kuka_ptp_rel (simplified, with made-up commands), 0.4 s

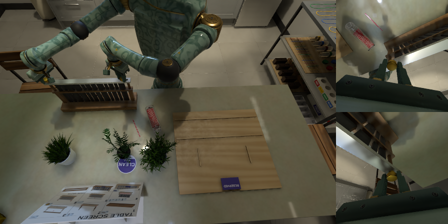R joints 68 30 -42 59 76 -133 141, 602 -421 269, 5 -41 -91, 100 10 1, 26. L joints 94 1 -94 95 122 -105 125, 372 -71 282, 0 1 -100, -3 -100 -1, 26. Torso joints 386. Base. Camera 754 454 1013, -41 -24 -88, -54 84 2

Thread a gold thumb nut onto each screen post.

R: PTP_REL {A1 -0.19, A2 -0.03, A3 0.14, A4 0.63, A5 0.49, A6 -0.81, A7 0.83}
R: GRIP(0.0)
L: PTP_REL {A1 0.02, A2 0.12, A3 -0.13, A4 0.59, A5 -0.11, A6 0.17, A7 0.40}
L: GRIP(0.0)
